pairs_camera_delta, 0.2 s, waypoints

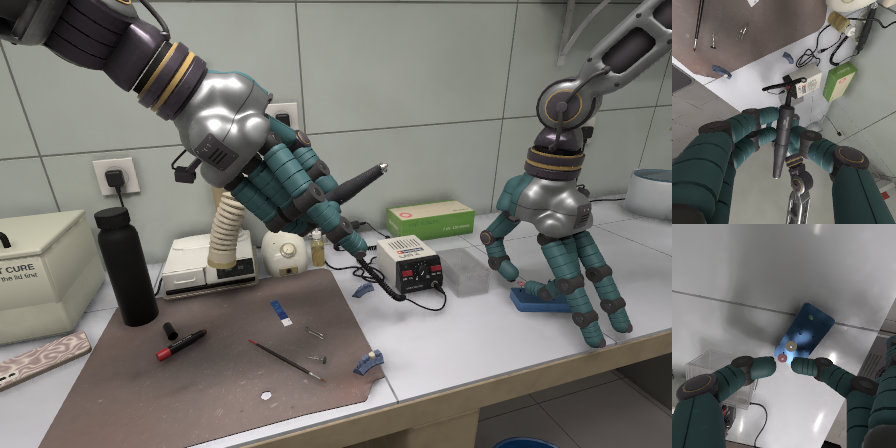R 367 122 722, 1 90 44, 44 40 -81, 21, tips 0 -27 207, 37 163 208, 0 23 210, -37 163 207. L -16 -46 561, 68 47 56, -7 -72 69, 20, tips 0 24 232, 37 -20 234, 0 -24 233, -37 -124 232. Camera 1198, -4 -93 -38

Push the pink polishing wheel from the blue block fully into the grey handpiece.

R: position x=+0 y=+0 z=+0 rotation rx=+0.2 ry=+0.3 rz=+0.0 grip=+1 thumb thumb_x=+0 thumb_y=+0 thumb_z=+0 index index_x=+0 index_y=+1 index_z=+0 middle middle_x=+0 middle_y=+0 middle_z=-1 ring ring_x=+0 ring_y=+0 ring_z=-1 | L: position x=+0 y=+0 z=+0 rotation rx=+0.0 ry=+0.6 rz=+0.6 grip=-14 thumb thumb_x=+0 thumb_y=-25 thumb_z=-10 index index_x=+0 index_y=+15 index_z=-6 middle middle_x=+0 middle_y=+29 middle_z=-14 ring ring_x=+0 ring_y=-1 ring_z=+0
